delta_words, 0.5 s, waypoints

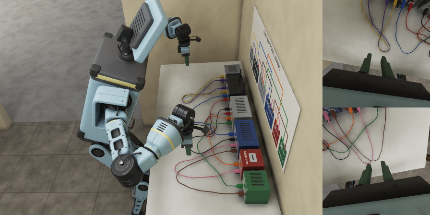R 25 1021 896, 6 100 -1, -5 0 -100, 28. L 64 1018 1601, 8 100 -1, -5 0 -100, 28. Base. Camera 2042, -6 65 76, 100 9 0

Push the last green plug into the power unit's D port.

done
